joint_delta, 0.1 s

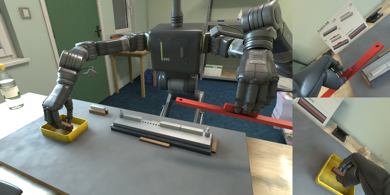R joints 97 36 -84 72 -117 64 -139, 700 -222 853, 0 0 -100, 100 0 0, 10, tips 15 33 124, 21 59 126, 4 58 125, -13 57 122, -27 54 109. L joints 89 52 -51 94 62 -90 32, 598 314 973, 0 0 -100, -100 0 0, 8, tips 16 -34 124, 21 -57 125, 4 -56 125, -12 -54 122, -27 -53 109. Torso joints 176. Base. Camera 1040 257 1190, -82 -38 -43, -41 91 -4

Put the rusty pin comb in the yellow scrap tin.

R500500500500500500500502t500499500i500501500m500502500r501501500l500502500 L501500500500500499500492t500490497i499507498m500502499r500501499l499499500 B500500500
